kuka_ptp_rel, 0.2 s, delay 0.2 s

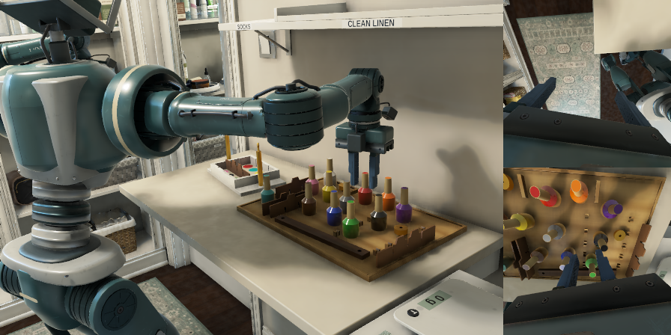R joints 74 99 -74 102 -87 90 10, 325 -538 115, -1 1 -100, -10 -99 -1, 32. L joints 145 74 -119 133 -63 98 -162, 290 282 231, 0 0 -100, -64 -77 0, 110. Torso joints 403. Base. Camera -594 -876 483, 78 53 -32, 54 -84 -8

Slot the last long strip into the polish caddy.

R: PTP_REL {A1 -1.35, A2 2.04, A3 -0.89, A4 -6.03, A5 0.87, A6 -1.87, A7 -2.46}
L: PTP_REL {A1 -0.04, A2 -0.10, A3 -0.02, A4 -0.06, A5 0.00, A6 -0.05, A7 0.00}
